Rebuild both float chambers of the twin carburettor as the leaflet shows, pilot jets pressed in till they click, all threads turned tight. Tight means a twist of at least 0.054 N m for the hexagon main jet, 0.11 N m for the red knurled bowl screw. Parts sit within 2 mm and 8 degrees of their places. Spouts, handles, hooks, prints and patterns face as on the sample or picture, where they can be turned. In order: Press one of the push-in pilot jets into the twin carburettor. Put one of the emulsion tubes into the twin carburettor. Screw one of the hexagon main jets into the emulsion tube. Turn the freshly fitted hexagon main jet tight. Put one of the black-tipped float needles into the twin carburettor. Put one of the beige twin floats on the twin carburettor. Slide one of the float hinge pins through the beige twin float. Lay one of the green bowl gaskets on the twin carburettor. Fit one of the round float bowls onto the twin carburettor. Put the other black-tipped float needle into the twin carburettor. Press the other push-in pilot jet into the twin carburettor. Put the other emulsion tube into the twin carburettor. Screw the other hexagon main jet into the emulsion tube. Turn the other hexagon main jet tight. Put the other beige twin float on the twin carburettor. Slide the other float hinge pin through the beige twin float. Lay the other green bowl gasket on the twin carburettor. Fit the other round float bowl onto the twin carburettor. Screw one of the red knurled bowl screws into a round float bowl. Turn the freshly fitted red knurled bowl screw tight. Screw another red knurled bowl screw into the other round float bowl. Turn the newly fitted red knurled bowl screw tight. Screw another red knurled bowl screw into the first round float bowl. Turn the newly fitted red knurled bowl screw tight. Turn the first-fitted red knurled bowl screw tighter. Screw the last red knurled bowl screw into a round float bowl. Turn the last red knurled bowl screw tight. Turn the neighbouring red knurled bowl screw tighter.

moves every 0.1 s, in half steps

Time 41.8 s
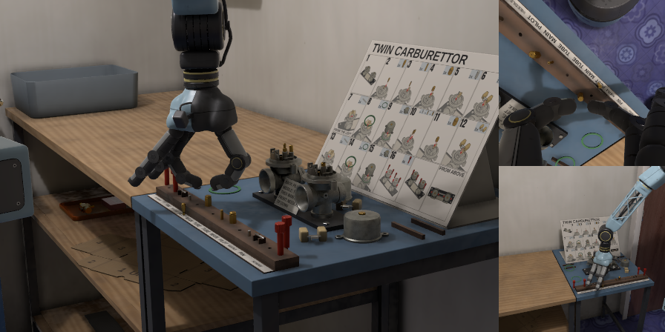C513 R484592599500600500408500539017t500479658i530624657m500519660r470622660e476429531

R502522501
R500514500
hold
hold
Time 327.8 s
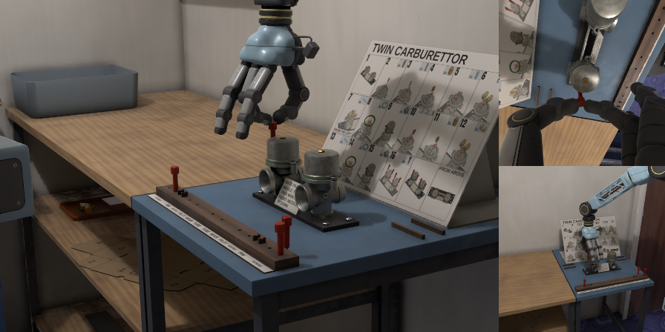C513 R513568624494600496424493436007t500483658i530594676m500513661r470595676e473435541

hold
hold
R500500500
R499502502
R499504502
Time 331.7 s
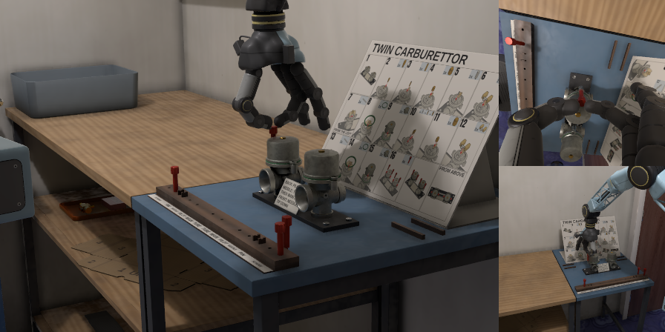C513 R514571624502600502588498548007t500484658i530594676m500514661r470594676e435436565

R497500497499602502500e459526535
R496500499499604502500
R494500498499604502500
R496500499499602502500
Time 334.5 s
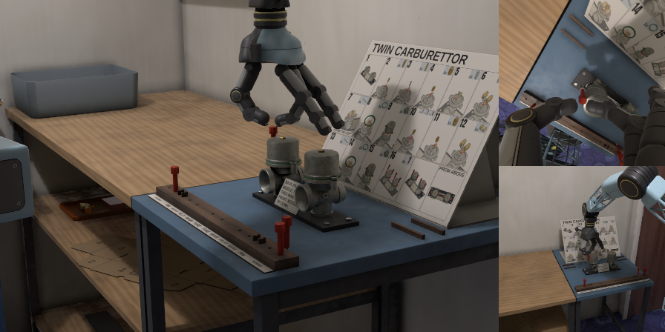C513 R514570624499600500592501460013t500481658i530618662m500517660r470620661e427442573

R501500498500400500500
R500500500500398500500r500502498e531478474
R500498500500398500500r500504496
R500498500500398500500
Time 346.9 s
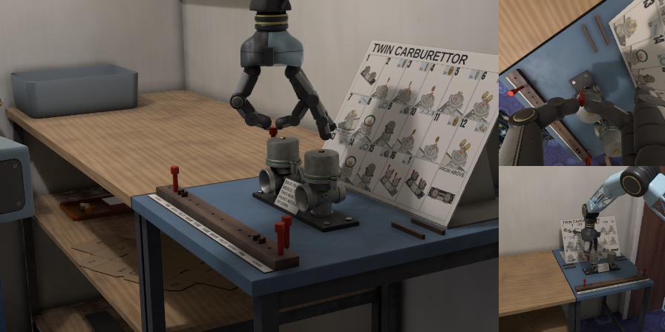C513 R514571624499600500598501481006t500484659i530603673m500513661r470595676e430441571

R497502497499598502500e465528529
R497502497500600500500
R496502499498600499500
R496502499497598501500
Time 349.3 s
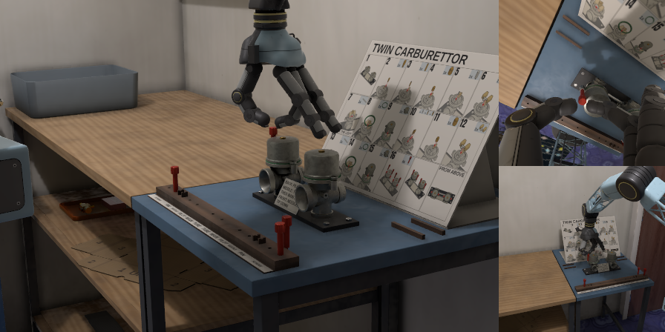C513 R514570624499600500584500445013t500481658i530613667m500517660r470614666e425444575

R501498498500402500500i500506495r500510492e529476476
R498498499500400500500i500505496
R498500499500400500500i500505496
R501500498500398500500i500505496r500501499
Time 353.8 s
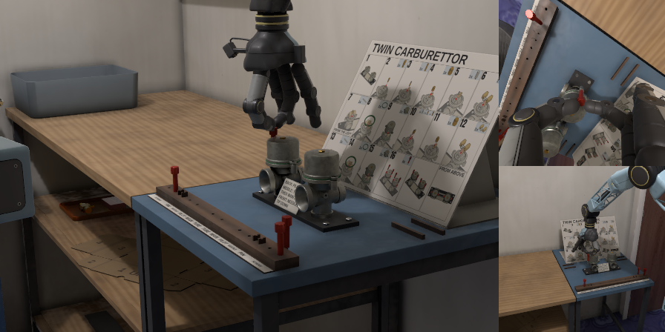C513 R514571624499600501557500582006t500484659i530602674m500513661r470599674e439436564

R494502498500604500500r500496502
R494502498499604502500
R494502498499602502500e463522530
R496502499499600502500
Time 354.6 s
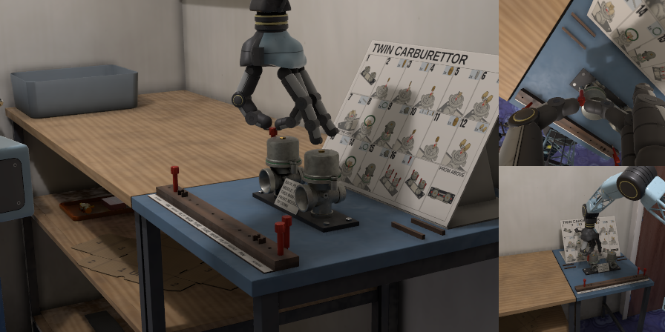C513 R514571623499600500586501449006t500484659i530602674m500513661r470594677e426444575

R496502501500600500500
R496502501499598502500
R498502499499598502500e471534524
R498502499499596502500
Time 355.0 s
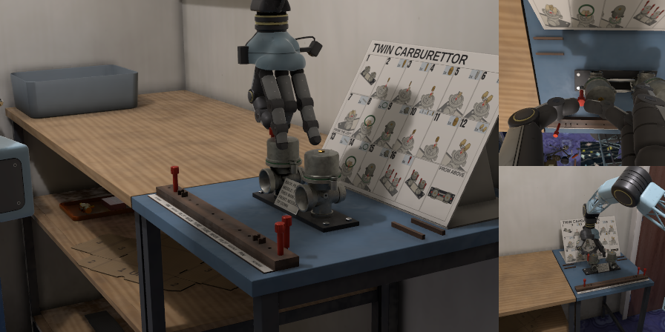C513 R514571623499600501542501409006t500484659i530602674m500513661r470594677e420450579

R498502499498596499500
R498502499498596499500
R498502499498574499500
R498502499500538500500
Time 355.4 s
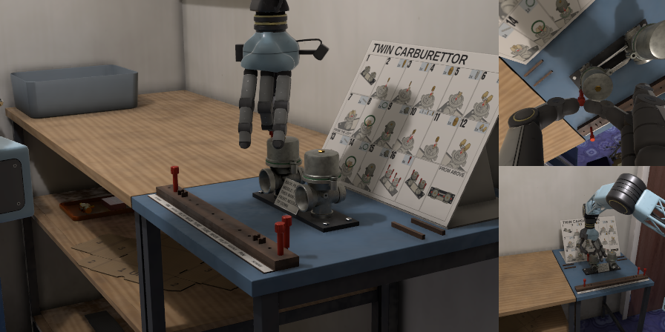C513 R514571623500600500473500404006t500484659i530602674m500513661r470594677e415455583

Re496508505
hold
hold
Rt500513492i500504497m500479487
R498498499t500504498i500502499m500493497
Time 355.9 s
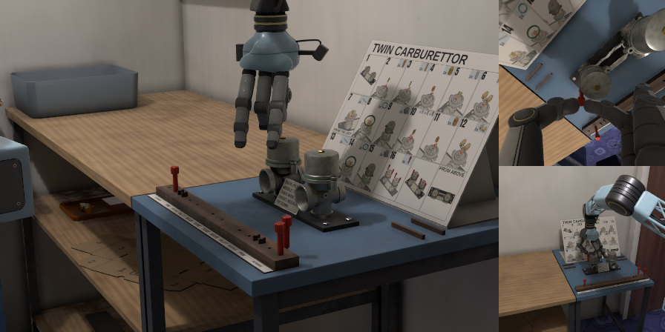C513 R514571623499600500469500405006t500484659i530601674m500513661r470594677e415456583

R498494499t500499500i500501500m500500501
R499486497m500501500
R499480489500498500500t500499500m500502500
R502480475500496500500t500498500i500502499r500502499
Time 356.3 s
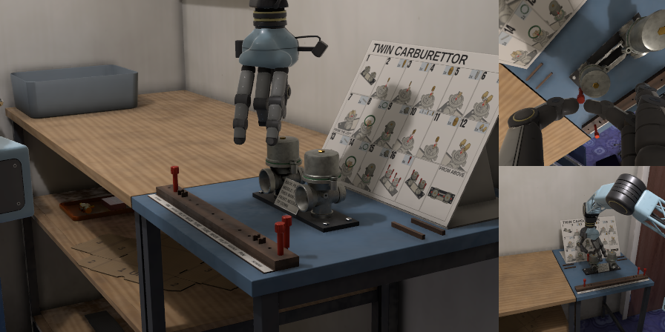C513 R514569623499600500469500405007t500483659i530602674m500514661r470594677e414455583

R501486444500490500500t500496499i500512492m500505499r500516492
R500492414500486500500t500496499m500505499r500520489
R501498393500486500500i500515489m500504499r500518489e498456472
R500506389499486502500i500510492r500512491e502460473
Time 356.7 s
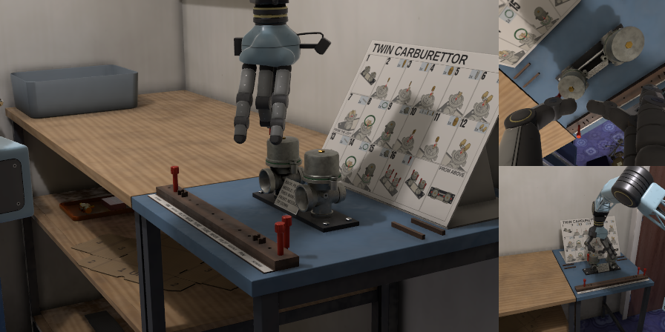C513 R514567608500600501477501403016t500479658i530612668m500518660r470612667e414447578

R500514391497484501500r500510492
R500516391498484499500i500507494r500509493
R500516389500484500500i500507494
R502518389500486500500
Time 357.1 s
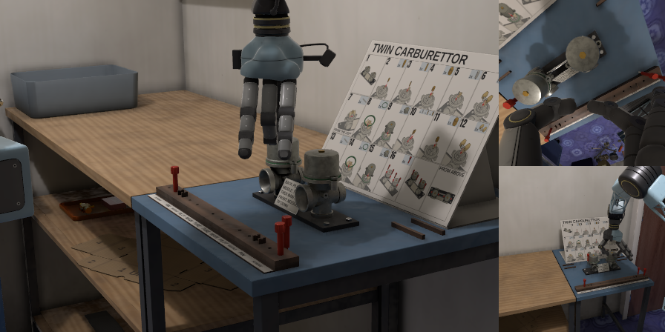C513 R514570589499600501486500401017t500479658i530621660m500519660r470623658e417438571

R502520389498486499500r500501499e525472474
R499522392498486499500r500502498e526478477
R499522392497484501500e531478474
R500522391497484501500e541476469
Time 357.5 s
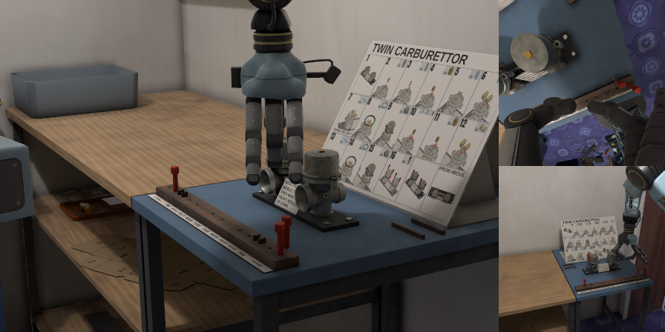C513 R514574564499600501498501400017t500479658i530625657m500519660r470622659e423432566

R502526391498484499500r500503497e545478470
R498526394500486500500e548480469
R500528401500488500500
R500526414498488499500
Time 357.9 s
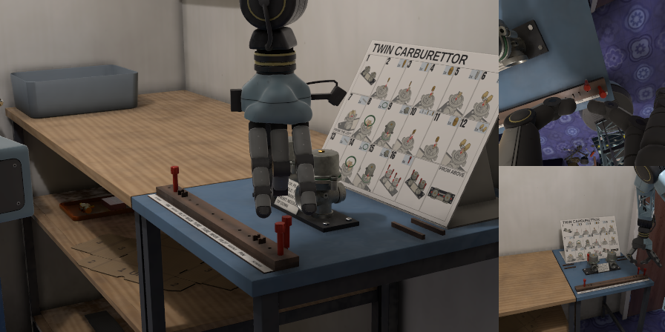C513 R513579543499600501509501400017t500479658i530625657m500519660r470622659e433428559

R501522439498492499500
R499518464498496499500
R501510484
hold
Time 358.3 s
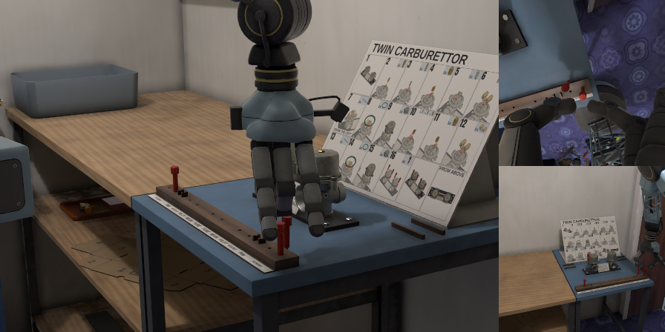C513 R514583534499600500513500401017t500479658i530625657m500519660r470622659e439428556

hold
hold
R501510498
R501520498
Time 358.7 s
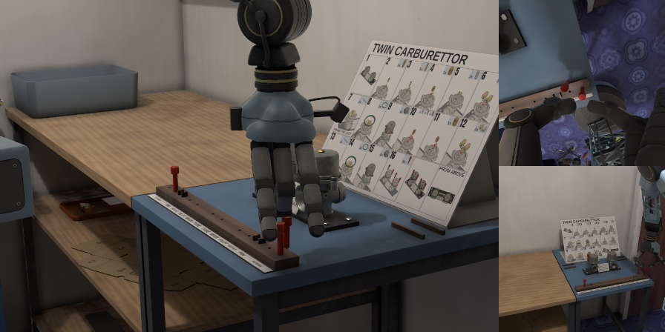C513 R514584534500600500513500401017t500479658i530625657m500519660r470622659e439428557

R503526499
R503522499
R500514500
hold
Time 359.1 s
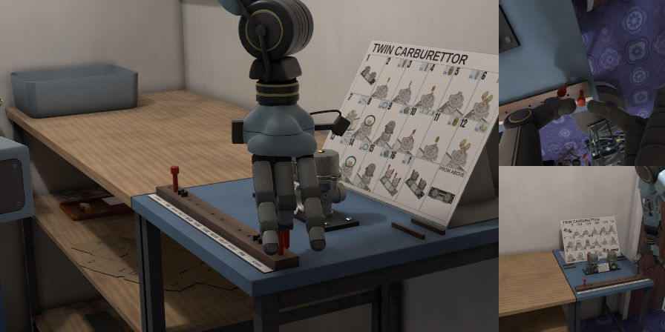C513 R514588534499600500513500401017t500479658i530625657m500519660r470622659e442430558

R500500500
hold
hold
Rt500504500m500496500r500502498
R501500498t500505500m500495500
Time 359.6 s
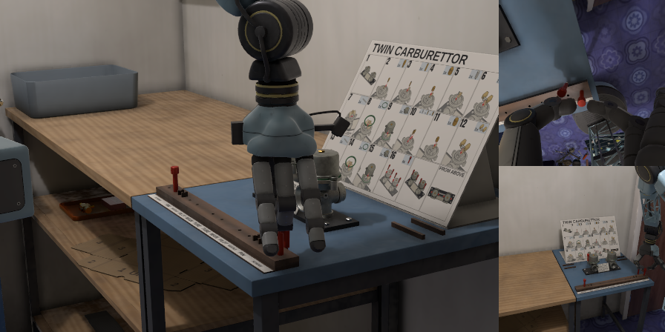C513 R514588534499600500513500401014t500480658i530625657m500517660r470622660e442430558

Rt500505500m500495500
Rt500504500m500495500r500503497
Rt500499500m500498500
Rt500500499i500499501m500496498r500503497
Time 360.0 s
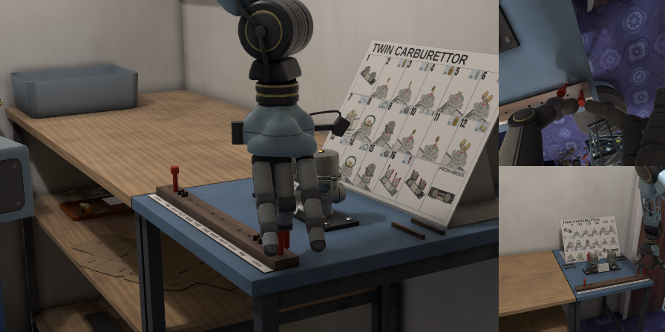C513 R514588534499600500513500401008t500482659i530625657m500514661r470621661e442430557

Rt500502498i500495504m500495497r500500499
Rt500504498i500493506m500495497r500499501
Ri500493506r500499501
Ri500492506m500495498r500499500
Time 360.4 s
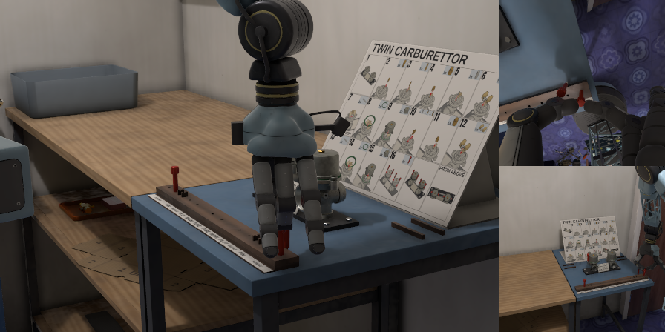C513 R514588534499600500513500401007t500483658i530619662m500513660r470618663e442430557

Rt500504498m500494497r500498502
Rt500505498i500494504m500493497r500497503
Rt500505497i500493505m500492496r500492505
Rt500506497i500492505m500491496r500494504
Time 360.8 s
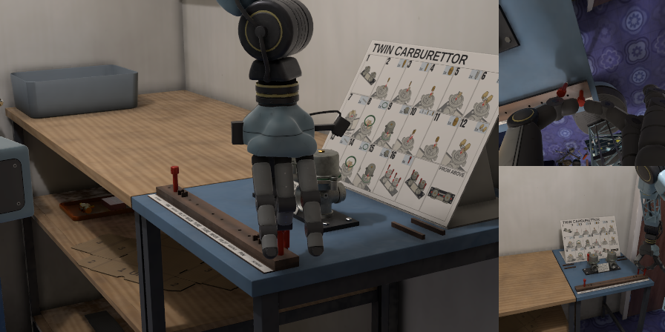C513 R514588534499600500513500401007t500483658i530610669m500513660r470611668e442430557

R500498500i500492505m500490495
R500492500i500494503r500502499
R501480498i500494503r500503498
R501466498i500494503
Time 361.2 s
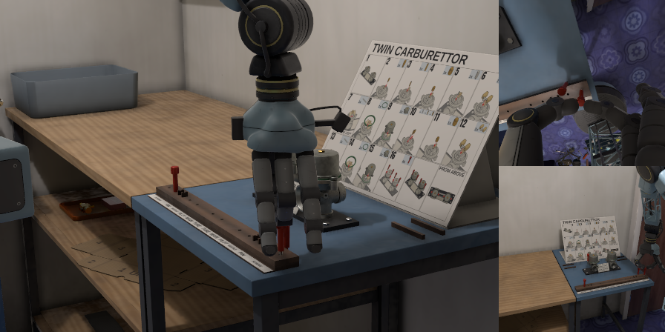C513 R514586533500600500512500401007t500483658i530601673m500513660r470606672e441429557

R500466500i500494503
hold
R500496500i500496502
Re498504506
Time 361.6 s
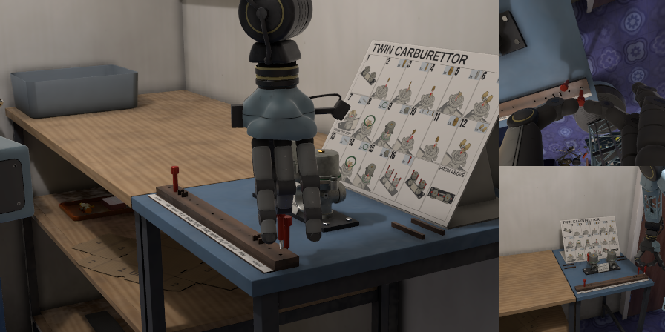C513 R514582534500600500513500401007t500483658i530596676m500513660r470605672e439427555

hold
hold
R500486500500494500500
R501468503500484500500
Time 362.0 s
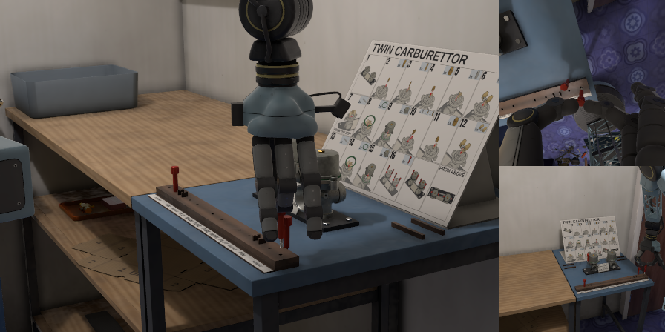C513 R514580534499600500515500401007t500483658i530595676m500513660r470605672e438427556

R508446515500452500500
R512436527500418500500
R519440533500394500500e493454445
R518454535500384500500e504464449
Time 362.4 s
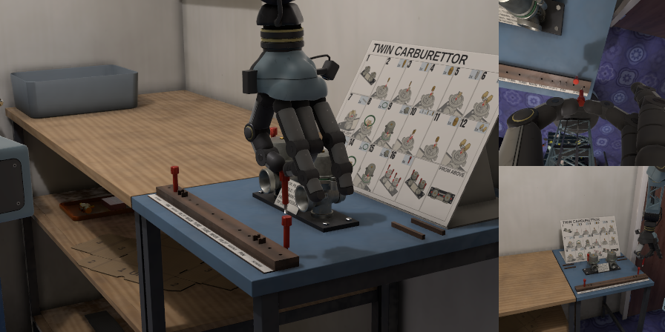C513 R517569539500600500567500425007t500483658i530595676m500513660r470605672e435418547

R519466538499380502500e515472454
R519474538499380502500e521476454
R520478536502384501500e524480459
R520482536502386501500
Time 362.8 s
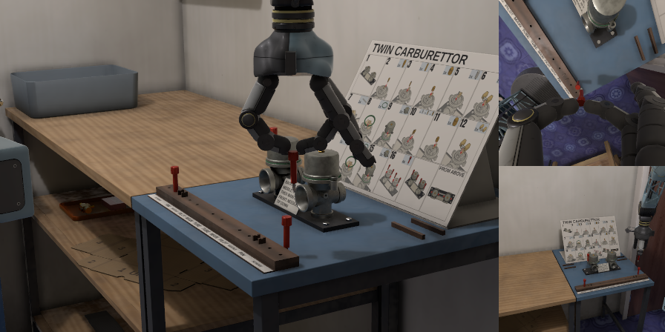C513 R520564547499600500600501498007t500483658i530595676m500513660r470605672e438413538

R518484535502388501500
R519486533500386500500
R519488533501386498500
R518490535500386500500e526498477
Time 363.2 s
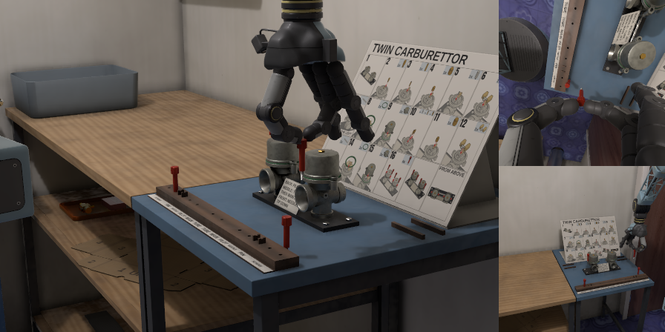C513 R524561554499600499571501571007t500483658i530595676m500513660r470605672e444411531

R518492535500388500500e527500481
R518494535500390500500e529502482
R519494533502392501500e530502478
R519496533502392501500
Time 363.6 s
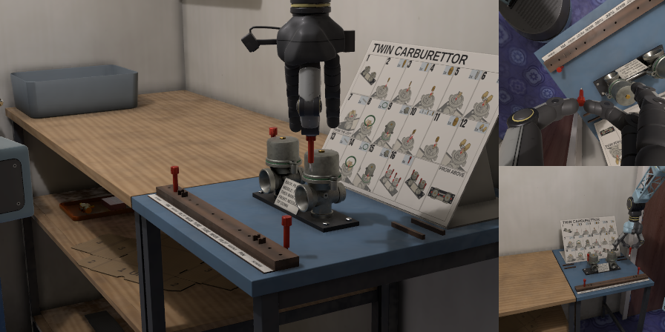C513 R528560561499600499502501600007t500483658i530595676m500513660r470605672e449411527

R517498533500392500500
R516498535501392498500
R517498533501394498500
R519500533503394499500
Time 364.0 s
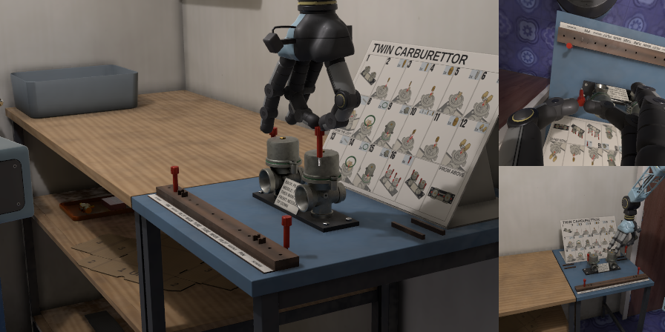C513 R531560568500600500433501574007t500483658i530595676m500513660r470605672e456412523

R517502533502392501500e536510486
R518502535500392500500
R516504535501392498500
R517506533501396498500
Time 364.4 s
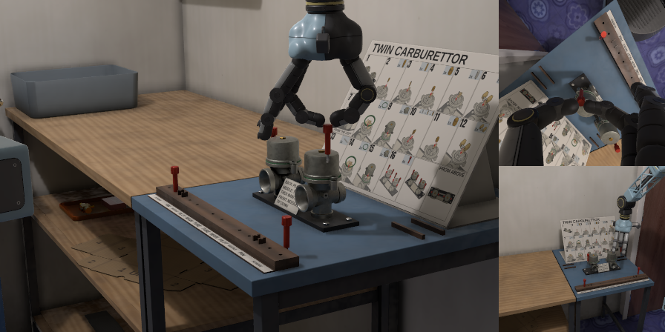C513 R534560574500600500402500518007t500483658i530595676m500513660r470605672e464415521

R518508529502402501500
R513508525502422501500
R507512517500448500500
R502508507501472498500
